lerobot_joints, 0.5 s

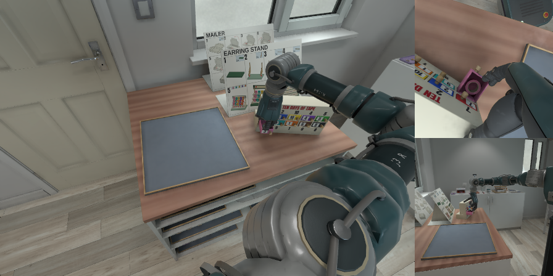R joints 103 113 -102 99 -100 85 42, 279 -640 954, 40 -56 -72, -42 59 -69, 93, tips 15 -8 124, 23 101 126, 6 101 126, -10 40 66, -22 39 59. Torso joints 700. Base. Head -50 48. Camera 101 -67 1420, 43 -51 -74, -77 -64 0
{"j1.pos": 102.7, "j2.pos": 112.9, "j3.pos": -102.4, "j4.pos": 99.3, "j5.pos": -99.8, "j6.pos": 85.0, "j7.pos": 41.7, "grip.pos": 97, "thumb_x.pos": 14.6, "thumb_y.pos": -7.5, "thumb_z.pos": 124.3, "index_x.pos": 23.4, "index_y.pos": 100.5, "index_z.pos": 125.7, "middle_x.pos": 6.5, "middle_y.pos": 100.5, "middle_z.pos": 125.5, "ring_x.pos": -9.9, "ring_y.pos": 40.3, "ring_z.pos": 65.7, "little_x.pos": -21.5, "little_y.pos": 39.3, "little_z.pos": 59.3, "t1.pos": 700.0, "forward.pos": 0.0, "left.pos": 0.0, "turn_left.pos": 0.0, "pan.pos": -50.0, "tilt.pos": 47.7}

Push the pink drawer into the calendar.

{"j1.pos": 101.1, "j2.pos": 116.7, "j3.pos": -106.0, "j4.pos": 105.6, "j5.pos": -105.3, "j6.pos": 77.3, "j7.pos": 45.7, "grip.pos": 93, "thumb_x.pos": 15.6, "thumb_y.pos": -6.1, "thumb_z.pos": 124.3, "index_x.pos": 23.3, "index_y.pos": 100.5, "index_z.pos": 125.7, "middle_x.pos": 6.5, "middle_y.pos": 100.7, "middle_z.pos": 125.5, "ring_x.pos": -9.9, "ring_y.pos": 40.2, "ring_z.pos": 65.3, "little_x.pos": -21.6, "little_y.pos": 38.9, "little_z.pos": 59.4, "t1.pos": 699.9, "forward.pos": 0.1, "left.pos": -0.1, "turn_left.pos": 0.0, "pan.pos": -49.9, "tilt.pos": 47.7}
